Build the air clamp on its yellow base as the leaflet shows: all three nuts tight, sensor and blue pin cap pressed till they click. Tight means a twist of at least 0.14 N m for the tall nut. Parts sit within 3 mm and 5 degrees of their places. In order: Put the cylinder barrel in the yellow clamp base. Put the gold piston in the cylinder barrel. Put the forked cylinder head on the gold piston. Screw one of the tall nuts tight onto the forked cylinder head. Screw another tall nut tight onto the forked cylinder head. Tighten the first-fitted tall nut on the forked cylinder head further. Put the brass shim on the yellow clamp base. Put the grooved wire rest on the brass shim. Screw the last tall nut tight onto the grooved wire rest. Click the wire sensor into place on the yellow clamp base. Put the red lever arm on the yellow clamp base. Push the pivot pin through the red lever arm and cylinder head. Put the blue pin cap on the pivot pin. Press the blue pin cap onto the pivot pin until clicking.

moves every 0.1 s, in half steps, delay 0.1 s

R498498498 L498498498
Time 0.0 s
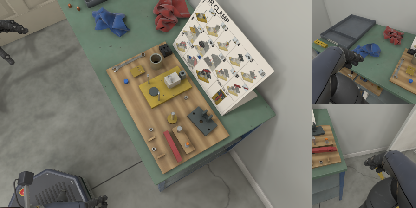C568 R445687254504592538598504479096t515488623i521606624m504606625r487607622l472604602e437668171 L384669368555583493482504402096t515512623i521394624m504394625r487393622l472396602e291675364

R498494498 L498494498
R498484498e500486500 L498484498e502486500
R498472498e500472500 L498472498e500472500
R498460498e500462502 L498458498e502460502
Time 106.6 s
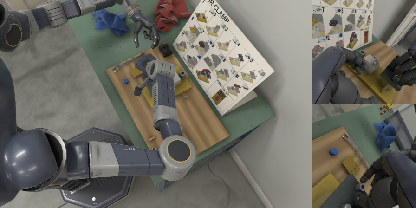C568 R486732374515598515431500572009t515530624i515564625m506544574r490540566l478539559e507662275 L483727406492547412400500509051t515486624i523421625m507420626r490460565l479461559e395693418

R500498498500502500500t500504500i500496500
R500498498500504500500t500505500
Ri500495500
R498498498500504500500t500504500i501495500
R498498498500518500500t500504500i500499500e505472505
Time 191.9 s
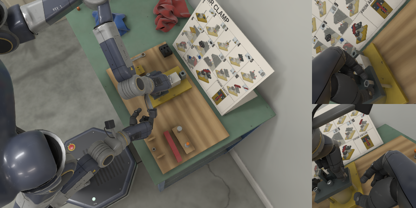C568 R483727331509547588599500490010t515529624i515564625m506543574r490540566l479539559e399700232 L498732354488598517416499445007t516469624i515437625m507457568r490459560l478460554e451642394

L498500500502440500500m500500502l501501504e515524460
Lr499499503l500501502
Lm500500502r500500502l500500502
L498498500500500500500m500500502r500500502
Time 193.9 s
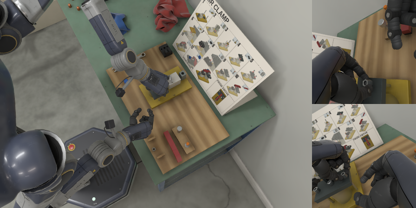C568 R483727332509547588600500490010t515529624i515564625m506543574r490540566l479539559e399701232 L497732353511598519416499555000t515464624i516441625m506456568r491460559l479460554e440632409

L500498502498572500500
L502496500498554500500t501487496m500500497l500499498e513466465
L500496500500542500500m500500497r499499499e505496491
L500498502500538500500
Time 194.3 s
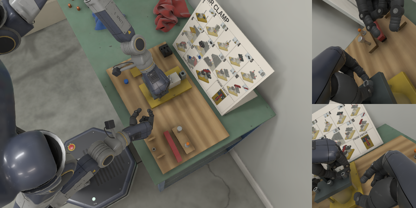C568 R483727331509547588599500490010t515529624i515564625m506543574r490540566l479539559e399700232 L497732353519598510453500588001t516465624i516442625m506456565r491459557l479459552e441620402

L500498502500538500500e504510501
L500498502500528500500t500486495m500499499r500499499
L500498500500512500500
hold
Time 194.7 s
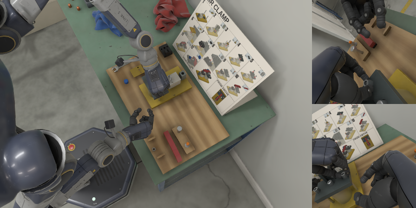C568 R483727331509547588599500490010t515529624i515564625m506543574r490540566l479539559e399700232 L497732354521598506476500597001t516464624i516442625m506455563r490458556l478459551e442622402

hold
L500498500500498500500t500490497i502510497
L498498500500490500500t500497499i501503499e497504506
L500498498500456500500t500501500i500499500e491498511
L501498496500420500500t500502500i499498500
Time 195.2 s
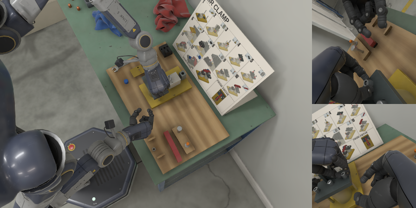C568 R483727331509547588599500490010t515529624i515564625m506543574r490540566l479539559e399700232 L497732354520598507468499595002t516465624i516441625m506455562r490458556l478459551e442622403

L501498494500404498500t500503500i499497500e505498493
L501500494500404498500e507528507
L497502496500406500500i500499500e510558515
L496502497500406502500e515576510
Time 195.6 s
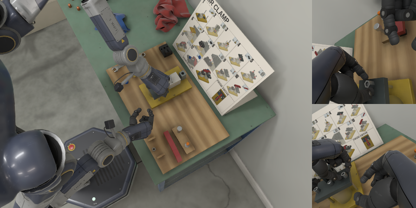C568 R483727331509547588600500490010t515529624i515564625m506543574r490540566l479539559e399700232 L498732353511598518414500551008t515469624i515438625m506455562r490458556l478459551e442623403

L498500498500404502500
L500500500502404500500t500501500i500499500m500501505r500500503l500500503
L502500498502404500500m500501504r500501504l500501503e543544437
L502500498502402500500m500501508r500502507l501502506
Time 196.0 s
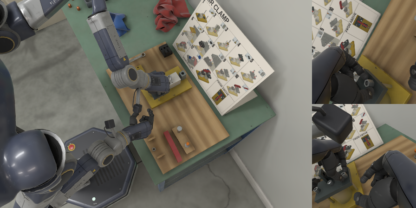C568 R483727332509547588599500490010t515529624i515564625m506543574r490540566l479539559e399700232 L498732354496598520402500480008t516469624i516437625m506456565r490458558l478459552e447637401

L500500498502402500500m500500504e533542436
L498500500500406500500m500500502r500501505l500500503
L498500500500440500500m500500502r500500502l500500502e515522460
Lr500500502l500500502
